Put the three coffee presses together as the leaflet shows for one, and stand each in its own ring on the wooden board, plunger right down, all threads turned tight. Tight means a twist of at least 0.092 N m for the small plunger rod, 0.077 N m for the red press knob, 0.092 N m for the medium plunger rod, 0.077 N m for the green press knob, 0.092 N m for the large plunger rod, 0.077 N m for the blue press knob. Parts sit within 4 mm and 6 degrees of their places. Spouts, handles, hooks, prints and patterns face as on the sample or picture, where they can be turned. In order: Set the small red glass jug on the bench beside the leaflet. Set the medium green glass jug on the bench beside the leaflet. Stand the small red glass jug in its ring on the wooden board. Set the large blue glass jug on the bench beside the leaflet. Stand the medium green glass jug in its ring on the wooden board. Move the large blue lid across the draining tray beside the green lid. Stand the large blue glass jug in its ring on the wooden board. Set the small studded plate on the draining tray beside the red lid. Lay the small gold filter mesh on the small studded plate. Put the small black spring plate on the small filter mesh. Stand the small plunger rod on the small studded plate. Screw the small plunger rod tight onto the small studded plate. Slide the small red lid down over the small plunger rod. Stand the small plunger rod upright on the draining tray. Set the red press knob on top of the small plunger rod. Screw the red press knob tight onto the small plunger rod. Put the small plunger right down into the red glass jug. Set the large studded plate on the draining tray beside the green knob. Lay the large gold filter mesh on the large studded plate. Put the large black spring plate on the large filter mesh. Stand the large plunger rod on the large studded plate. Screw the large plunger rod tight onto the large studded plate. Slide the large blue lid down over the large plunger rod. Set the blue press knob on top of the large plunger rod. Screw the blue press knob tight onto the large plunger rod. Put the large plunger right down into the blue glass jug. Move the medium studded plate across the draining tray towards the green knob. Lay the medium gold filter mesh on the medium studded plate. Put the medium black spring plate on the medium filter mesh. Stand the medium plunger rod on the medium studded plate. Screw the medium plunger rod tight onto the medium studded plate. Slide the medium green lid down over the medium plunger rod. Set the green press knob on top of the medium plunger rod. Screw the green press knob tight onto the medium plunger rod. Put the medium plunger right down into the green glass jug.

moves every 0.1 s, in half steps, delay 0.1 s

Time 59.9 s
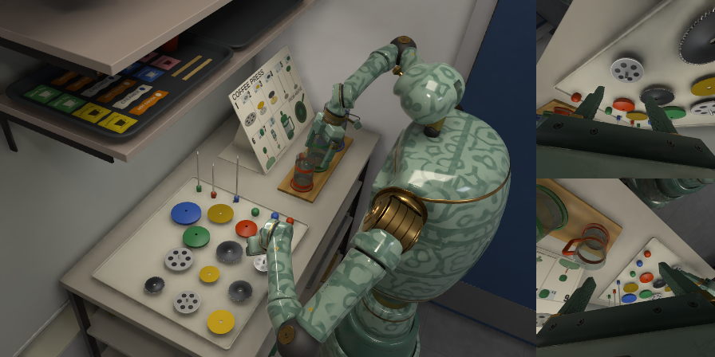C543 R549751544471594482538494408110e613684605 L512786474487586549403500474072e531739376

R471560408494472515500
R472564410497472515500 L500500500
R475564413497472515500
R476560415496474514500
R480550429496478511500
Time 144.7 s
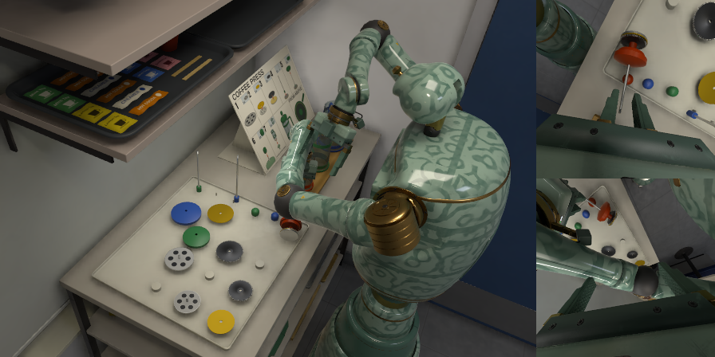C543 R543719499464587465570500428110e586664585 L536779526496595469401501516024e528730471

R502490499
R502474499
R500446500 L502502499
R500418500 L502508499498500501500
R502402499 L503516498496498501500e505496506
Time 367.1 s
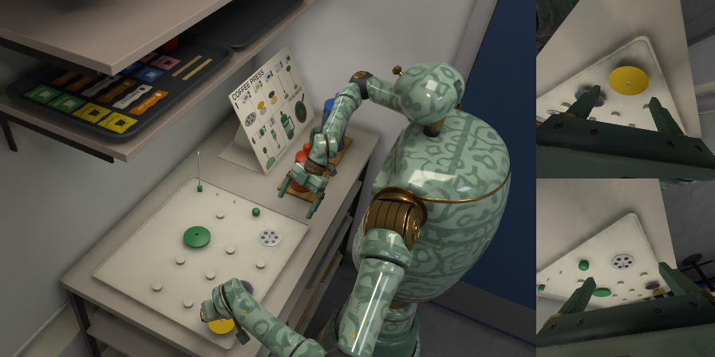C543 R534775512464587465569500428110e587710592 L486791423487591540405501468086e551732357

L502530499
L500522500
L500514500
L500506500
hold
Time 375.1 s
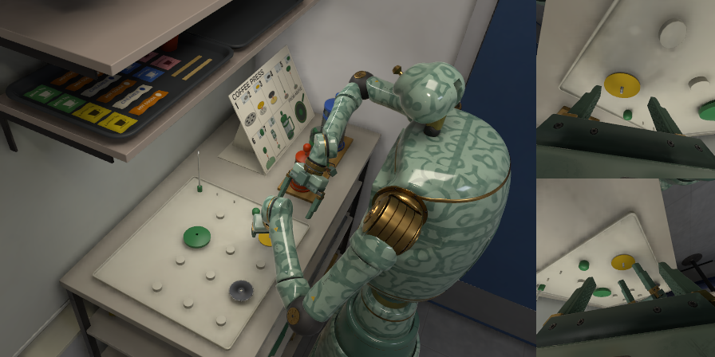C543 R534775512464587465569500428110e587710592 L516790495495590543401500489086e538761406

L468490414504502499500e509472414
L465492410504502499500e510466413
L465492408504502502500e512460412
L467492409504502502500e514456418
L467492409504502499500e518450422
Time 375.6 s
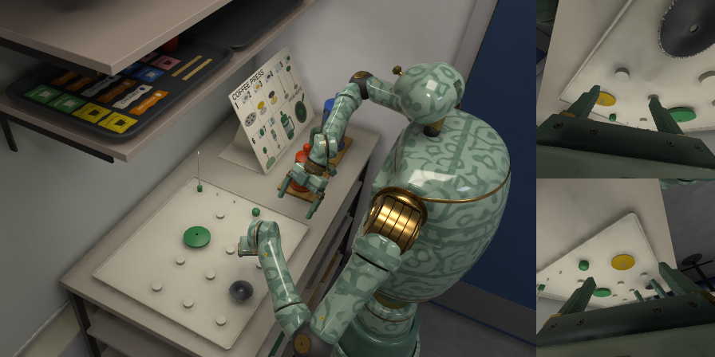C543 R534775512464587465569500428110e587710593 L507788471495588546400500491086e540753384

L465494410504502499500e518448430
L468494414503502500500e517450438
L473494430503502500500
L480496449
L491498472
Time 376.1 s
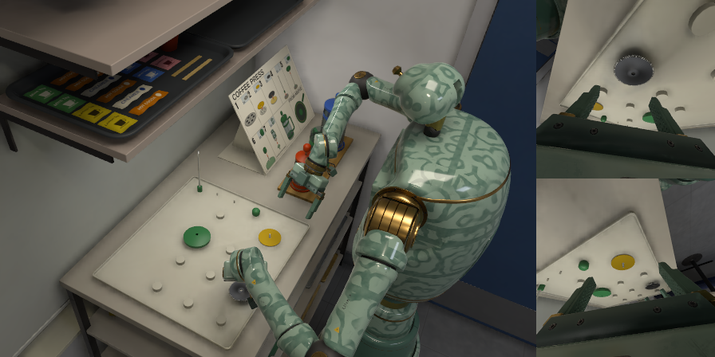C543 R534775512464587465569500428110e587710593 L499786450497587550400500493086e545740366

L496500488
hold
hold
L503498500
hold
hold
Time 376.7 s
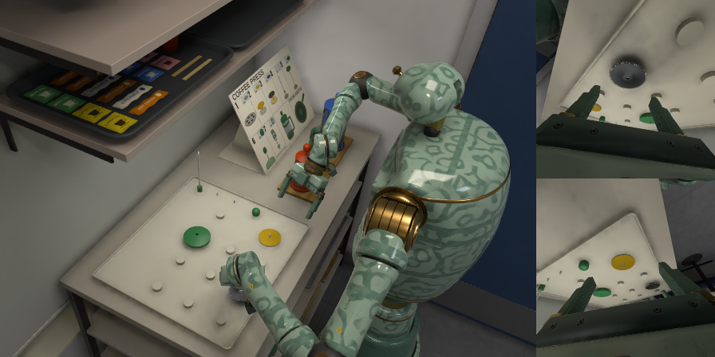C543 R534775512464587465569500428110e587710593 L498786448497587550400500493086e545738364

L500500500
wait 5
L501506502
L501514502
L502524503
L502530503
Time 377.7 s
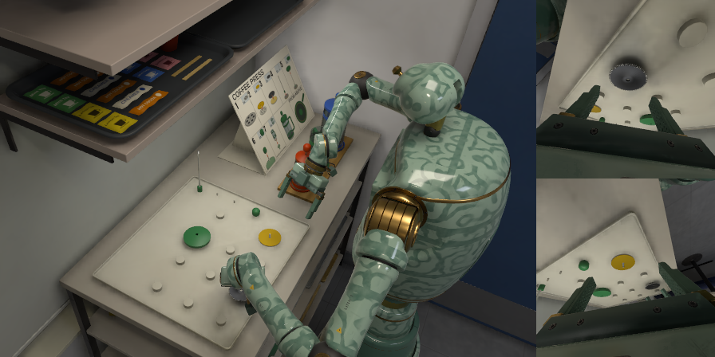C543 R534775512464587465569500428110e587710592 L498788448497587550400500493086e546739364

L501532502
L500530500
L500524500
L500516500
hold
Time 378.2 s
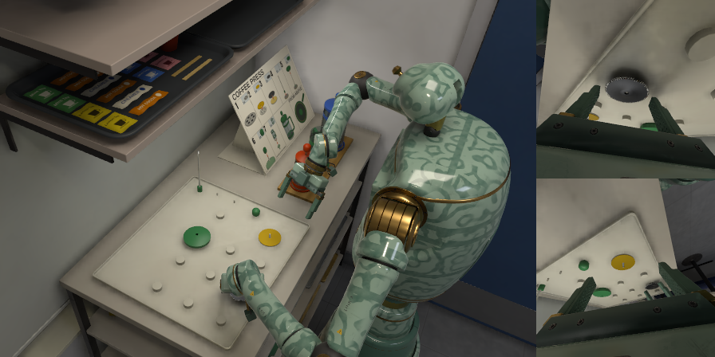C543 R534775512464587465569500428110e587710592 L498795448497587550400500493086e548743366

hold
hold
L502500499500500500484
hold
L500498500
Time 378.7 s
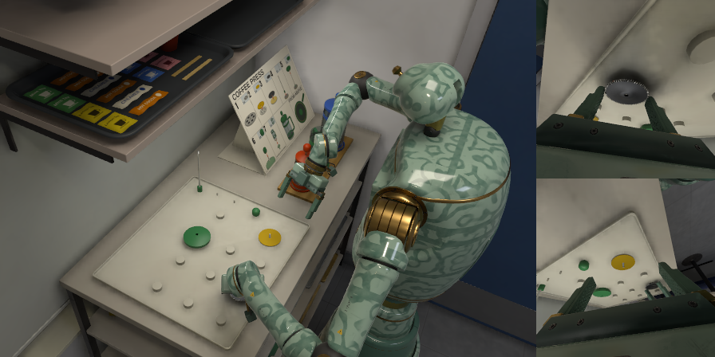C543 R534775512464587465569500428110e587710592 L498796448497587550400500493071e548743367

hold
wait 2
L500490500e503502500
L501480502
L504468505
L507462515
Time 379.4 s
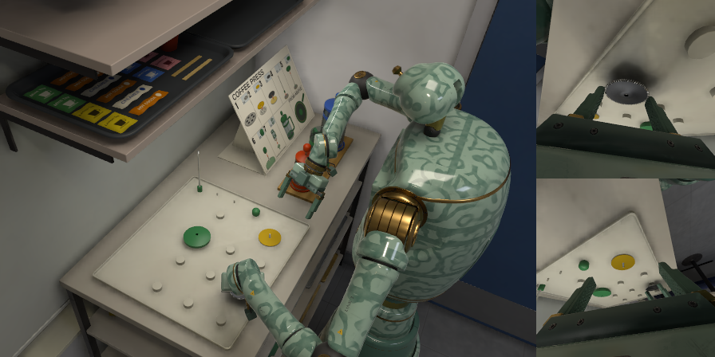C543 R534775512464587465569500428110e587710592 L498793449497587550400500493072e548743367

L514466537
L523476561501498502500
L530486581
L535494592e484550566
L535496597500498500500e485554578
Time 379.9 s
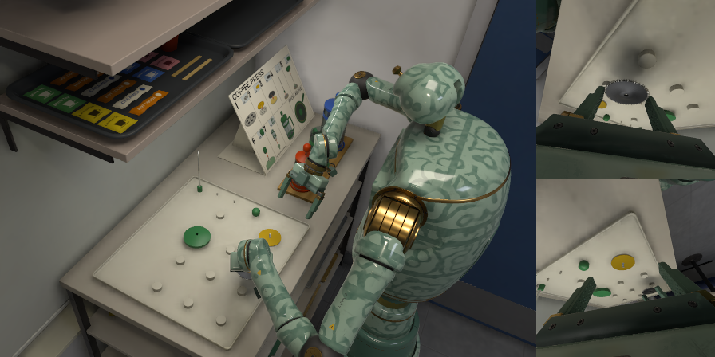C543 R534775512464587465569500428110e587710592 L504787463496587550400500492072e543745371

L537498598e486550582
L537498598502498499500e487544584
L537498596502498499500e491540586
L536496591e494534586
L532496586500498500500
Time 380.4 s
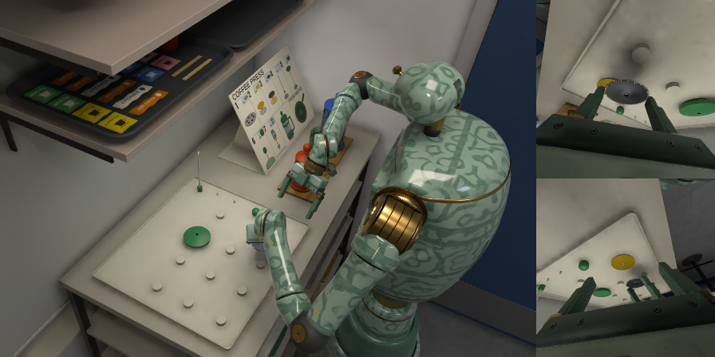C543 R534775512464587465569500428110e587710592 L513787488495587550400500490072e540758393

L525498567
L518498542
L509498518
hold
hold
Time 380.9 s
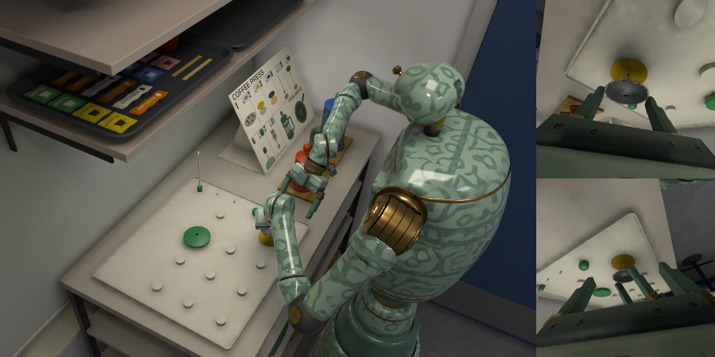C543 R534775512464587465569500428110e587710592 L518786501495587549401500489072e539762407

L500500500
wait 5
L500502500
L500508500
L501514502
L501520502
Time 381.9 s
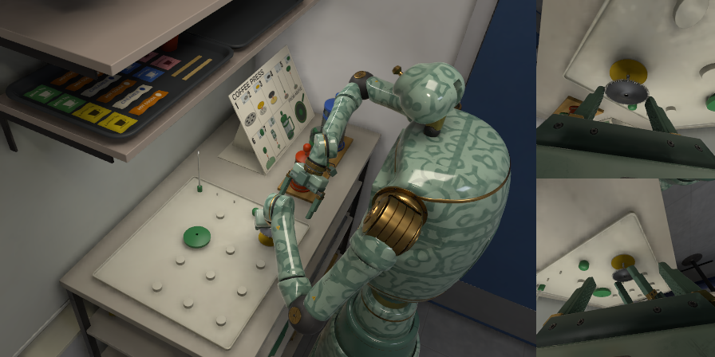C543 R534775512464587465569500428110e587710592 L518788501495587550401500490072e539762407

L503522500
L502522499
L500520500
L500518500
L500516500
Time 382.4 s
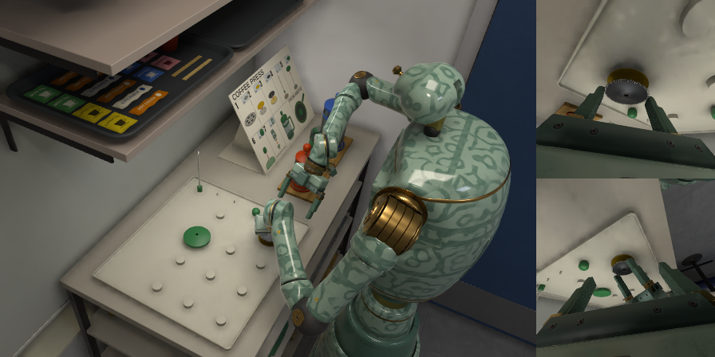C543 R534775512464587465569500428110e587710592 L518793501495587550401500490072e542763407

L500514500
L502510499
L502506499
hold
L500500500
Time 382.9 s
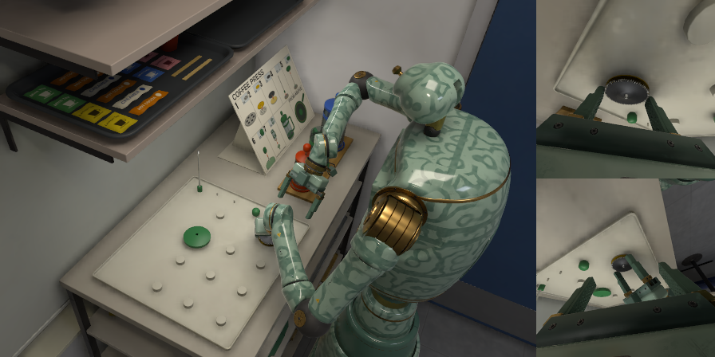C543 R534775512464587465569500428110e587710592 L518796501495587550401500489072e543764407

L500500500
hold
L500498500500500500510
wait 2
L502500499
L502498499
L500492497
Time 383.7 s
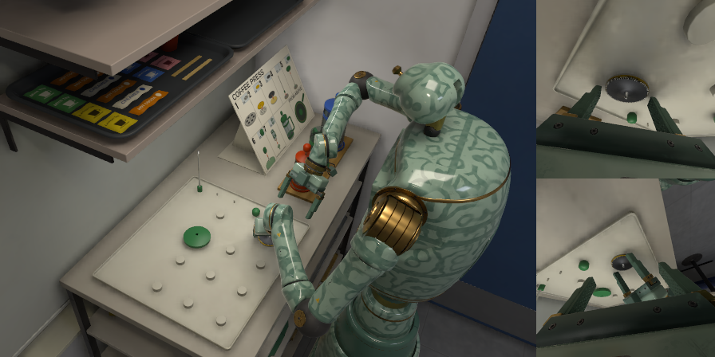C543 R534775512464587465569500428110e587710592 L518796501495587550401500489082e543764407

L499482496501500502500
L492472499501496502500
L481466508504494502500e493498511
L458470528510488503500e494502528
L437480547514482504460
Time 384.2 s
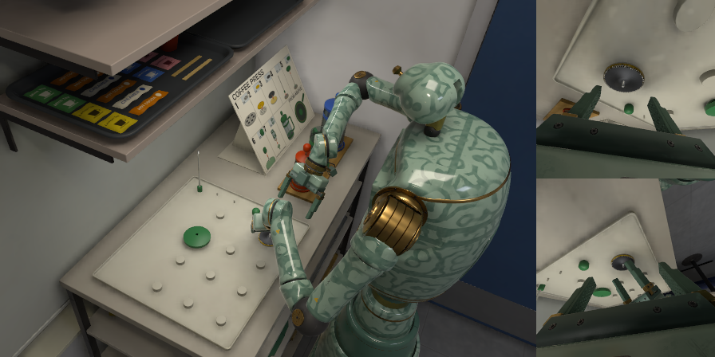C543 R534775512464587465569500428110e587710592 L515790502492585552401499486082e542763407

L425488559516478508460
L420492563517476509464
L418492564517476509500
L417492566519476508500
L414492565519474508500
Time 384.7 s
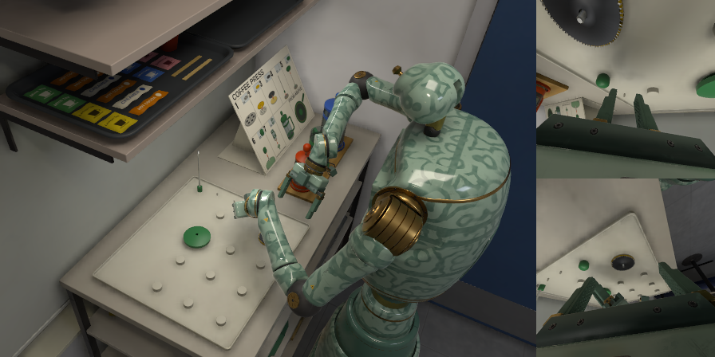C543 R534775512464587465569500428110e587710592 L495788518476576560406497466031e539763420

L415492564517474509500
L417492563517476509500
L418492564519476508500
L419492561519476508500
L425492557516478508500
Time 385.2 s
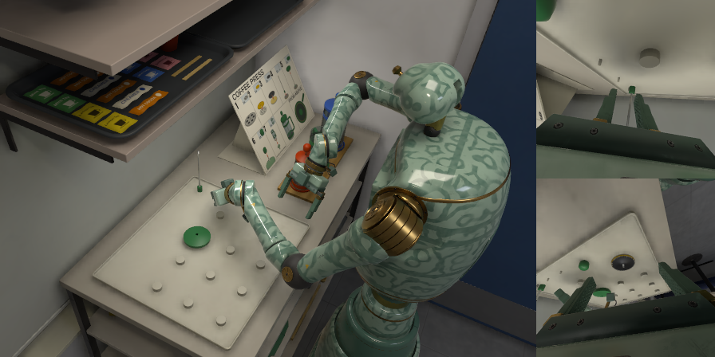C543 R534775512464587465569500428110e587710592 L472786535458564564416499446031e535759437

L444492542511482507500
L465494527509488505500
L483496514505494503500
hold
L500498500
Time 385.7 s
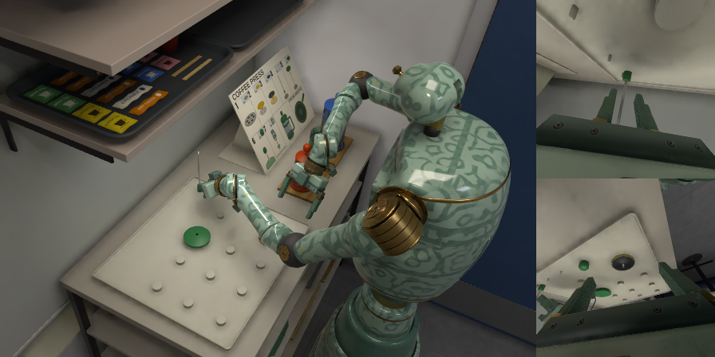C543 R534775512464587465569500428110e587710592 L461785543449557564422500437031e533753450

hold
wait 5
L497500505
L491502512
L485502522
L479504529
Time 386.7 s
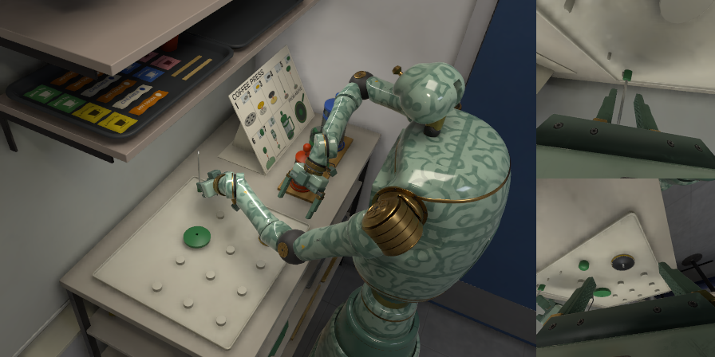C543 R534775512464587465569500428110e587710592 L460785545448557564422500437031e532751451

L478502530
L481502528
L485502520
L491500512
L497500505
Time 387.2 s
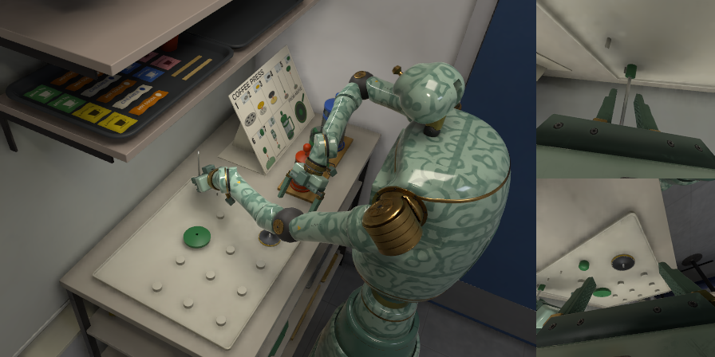C543 R534775512464587465569500428110e587710592 L455786552448557564422500437031e528741461

hold
hold
L502498499500500500469
hold
hold
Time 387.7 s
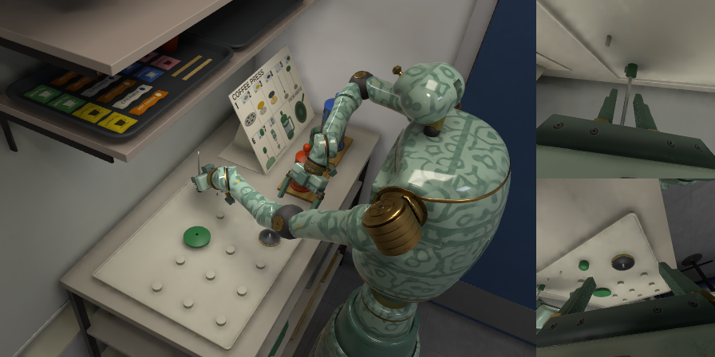C543 R534775512464587465569500428110e587710592 L455786552448557564422500437013e528740462

hold
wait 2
L500494500
L500486500
L500474500
L502468499
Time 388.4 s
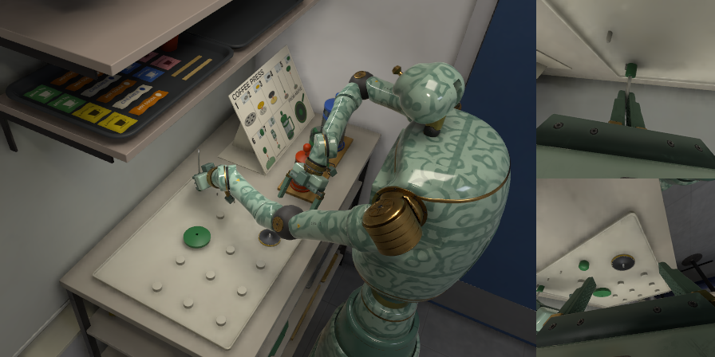C543 R534775512464587465569500428110e587710592 L455784553448557564422500437005e528740462

L503462498
L508462494500502500500
L522468483500506500500
L540480466500510500500
L562490449500516500500
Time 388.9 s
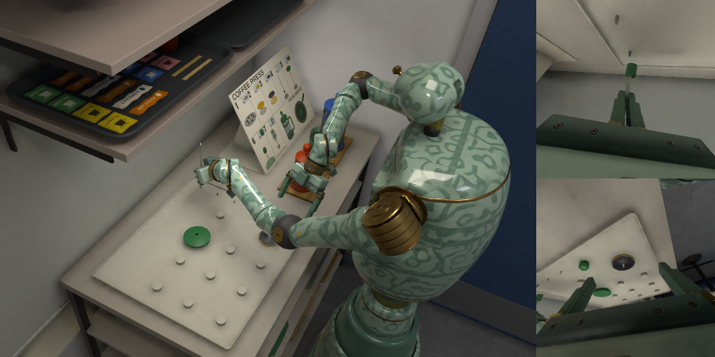C543 R534775512464587465569500428110e587710592 L458776550450558565421500439005e528744457

L579500438500522500500
L588504434500524500500
L589504432500524500500
L590504434500524500500
L590504434502524499500
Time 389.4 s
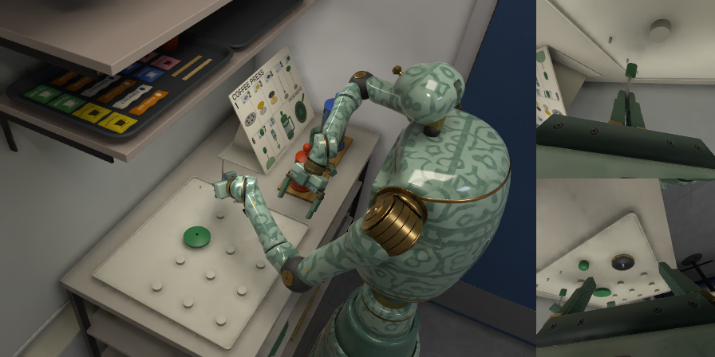C543 R534775512464587465569500428110e587710593 L478776533463557573411499455005e535760435

L589504432502524499500
L588504431500524500500
L589504432500524500500
L589506432499526498500
L588506434499524498500
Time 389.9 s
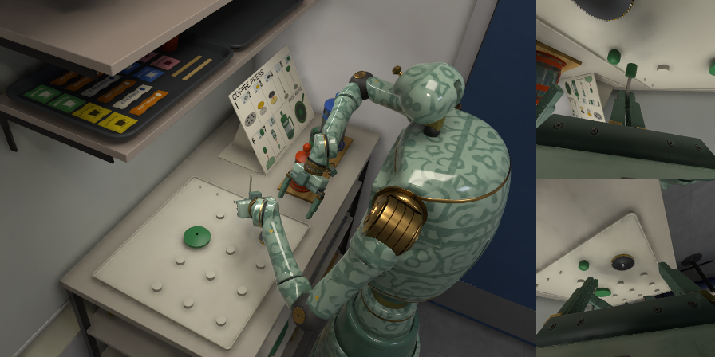C543 R534775512464587465569500428110e587710593 L502777515478557579403499474005e542764410

L580504440502522499500
L561502455502518499500
L539502469500512500500
L519502485
hold
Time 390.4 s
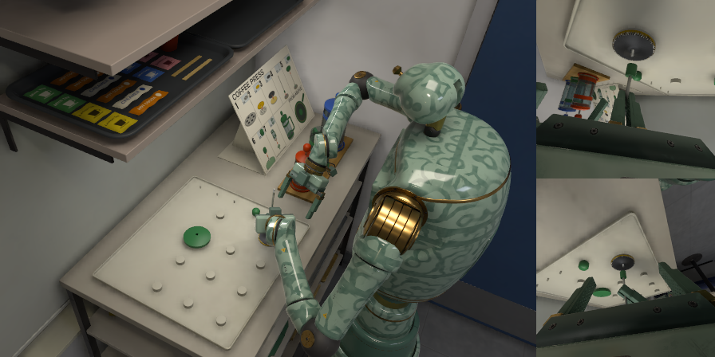C543 R534775512464587465569500428110e587710592 L517778503491557581401499489005e546760391

hold
hold
hold
L502498499
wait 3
L501502502
L501504502
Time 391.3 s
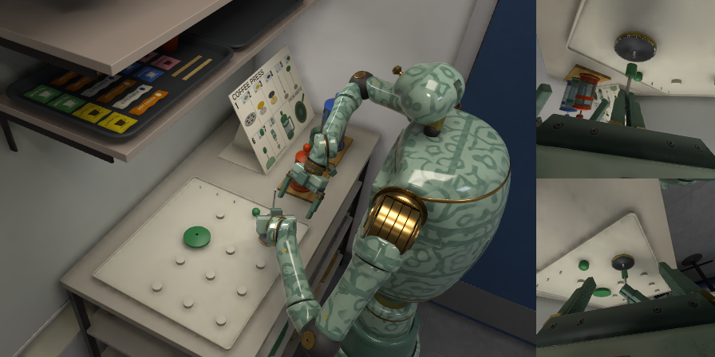C543 R534775512464587465569500428110e587710592 L518778502491557581401499489005e546760390

L500506500
L502510499
L502514499
L500514500
L500514500
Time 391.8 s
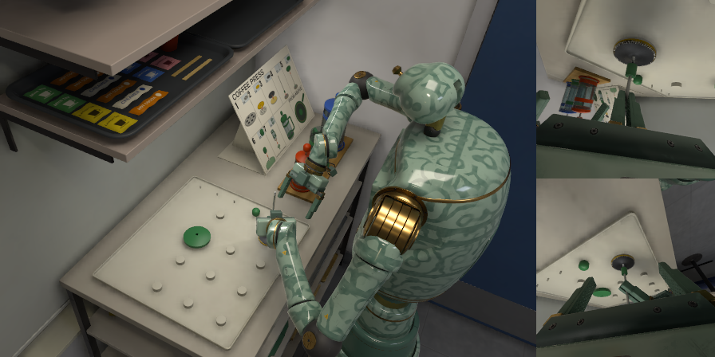C543 R534775512464587465569500428110e587710592 L518780503491557581401500489005e547761390

L501512502
L502510499
L502506499
hold
hold
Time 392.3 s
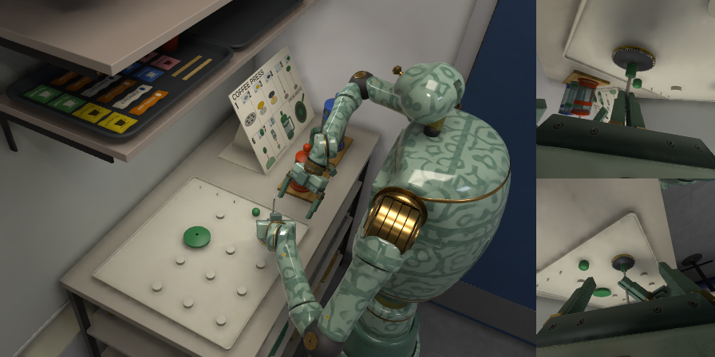C543 R534775512464587465569500428110e587710592 L518783503491557582401500489005e548761390

R498490497504496499460 L500502500499500498515
R492476493509490495460 L500502500499500498540
R486458488517482489460 L500506500500500500540
R480442485523474487460 L500512500498500501540
R478432482526470485500 L500524497490500500535
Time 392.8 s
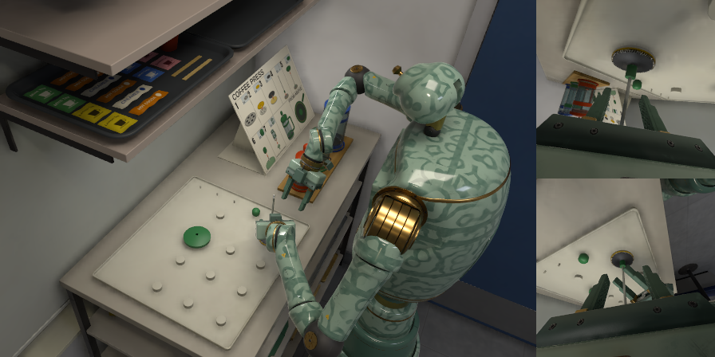C543 R532769510471591470576502435043e581704590 L518784503491558581401500489065e548761390

R476428483528470483500 L500534497483500498500
R472432481529470482500 L500540497475500497500
R470438478529470482500 L502540496472500497500
R462452471528470483500 L501536494475500497500
R458468469523472484500 L499530496483500498500
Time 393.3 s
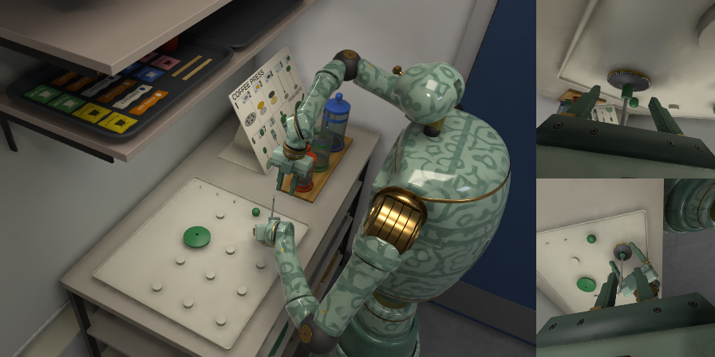C543 R524752505491599489591503459030e567683573 L518794502492572569401500489085e546762395

R465484472519480488500 L500520497
R475494481512486493500 L500510500497500500485
R488498491 L501504502
L501502502
L501502502500500500497
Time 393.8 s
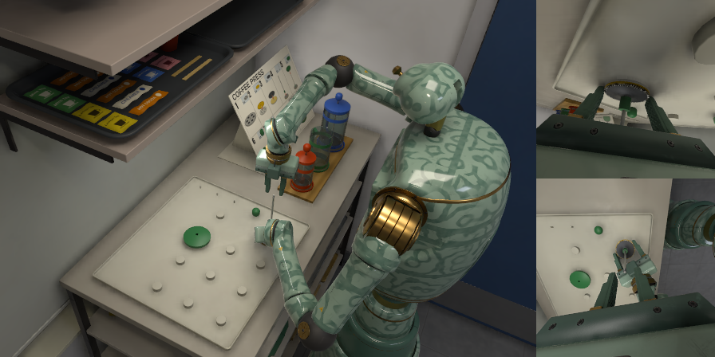C543 R517748500500600500596500473030e559679557 L518797502493576565401500489072e545762397

hold
hold
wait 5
R499502498500492500500
R499506498500480500500
R496514498500464500500
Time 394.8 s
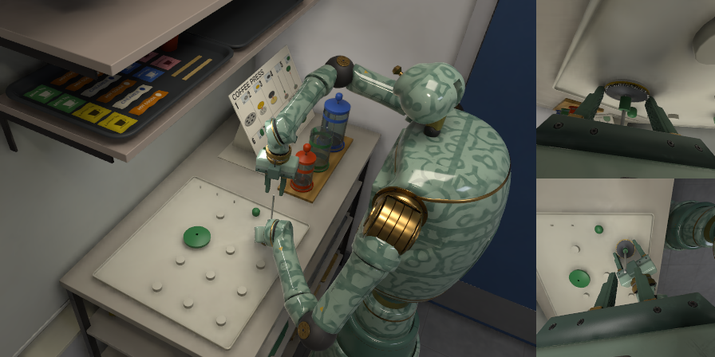C543 R517749500500600500597500476030e559680557 L518797502493576565401500489072e545762397

R496520498500452500500
R499522498500444500500
R500522500500440500500
R500522500500442500500
R502522499500446500500
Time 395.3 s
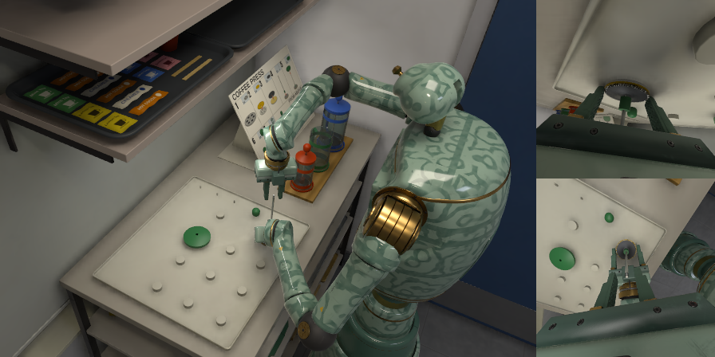C543 R516754500500600500597500523030e558688557 L518797502493576565401500489072e545762397

R500518500500458500500
R500510500500466500484
R500504500500446500500
R500500500500416500500
R500500500500398500500
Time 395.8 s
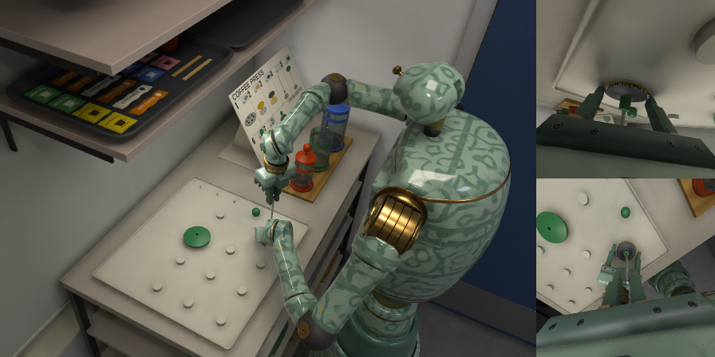C543 R516758500500600500576500565014e558695558 L518797502493576565401500489072e545762397

R500500500500394500500
R500498500500394500500
R500498500500396500500
R500500500500396500500
R500500500500394500500
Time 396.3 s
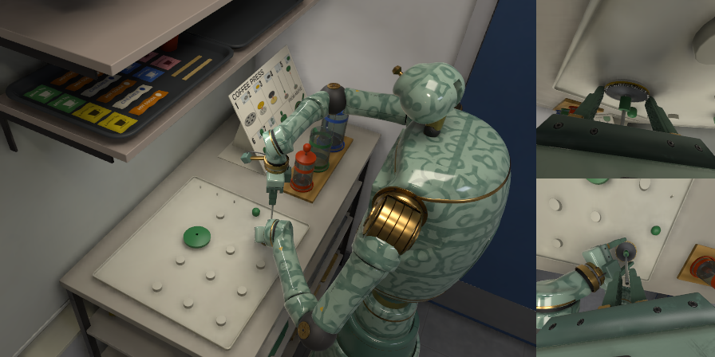C543 R516758500500600500491500600014e558704558 L518797502493576565401500489072e545762397

R500500500500394500500
R502498499502394499500
R502498499502396499500
R500500500500396500500
R500500500500396500500
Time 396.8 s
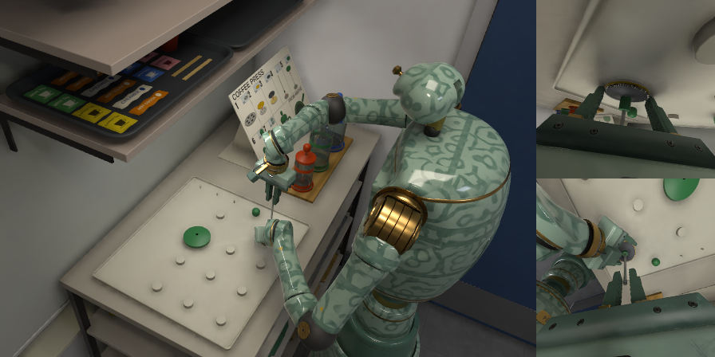C543 R516758500500600500413500549014e559711556 L518797502493576565401500489072e545762397

R500500500500402500486
R500500500500436500500
hold
hold
hold
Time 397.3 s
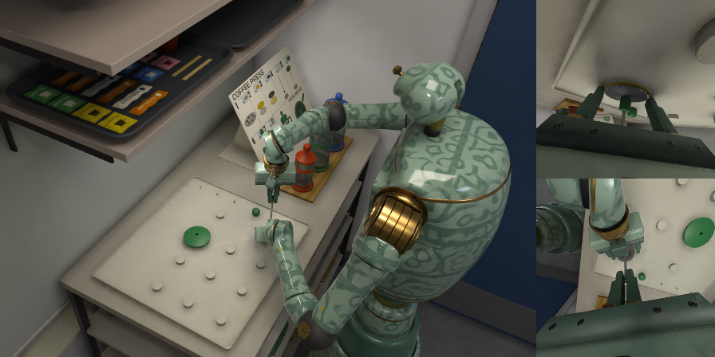C543 R517758500501600500400501495005e560717555 L518797502493576565401500489072e545762397

hold
R500500500501546502500
R500500500501590502500
R500500500500610503500
R500500500500610503500e496474508
R500500500501612502500
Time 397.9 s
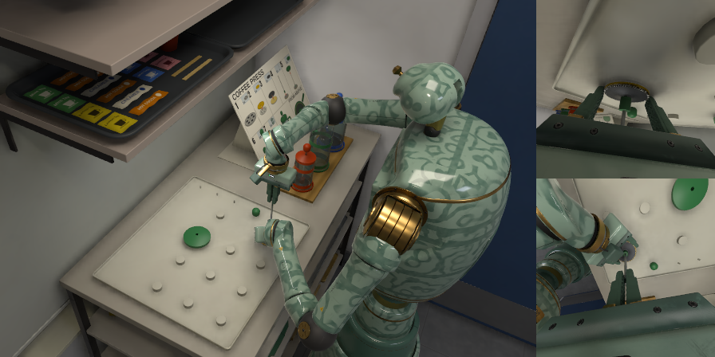C543 R517758500500600500416500554005e559712557 L518797502493576565401500489072e545762397

R500500500501612502500
R500500500501612502500
R500500500500612500500
R500500500500612500500
R502502499500610500500
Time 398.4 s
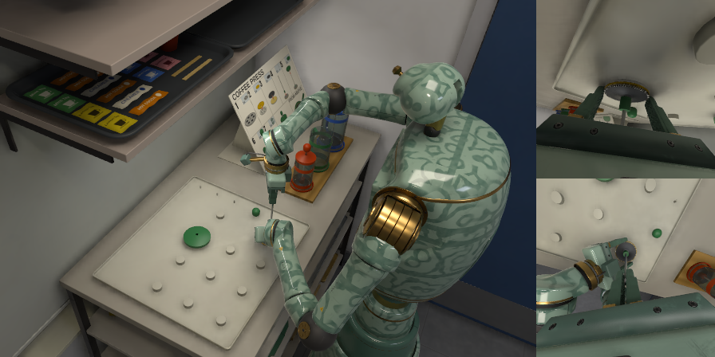C543 R516758500500600500502500600005e558703558 L518797502493576565401500489072e545762397

R502502499501610502500
R502502499500612500500
R502502499498612501500
R502502499498610501500
R502502499500612500500
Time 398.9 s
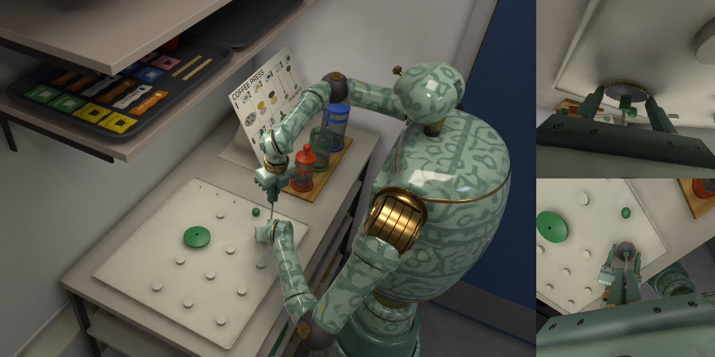C543 R516758500500600500586500551005e558694558 L518797502493576565401500489072e545762397

R500502497500612500500
R500504497501610502500
R502504499501612502500
R502504499501612502500
R500504500501612502500
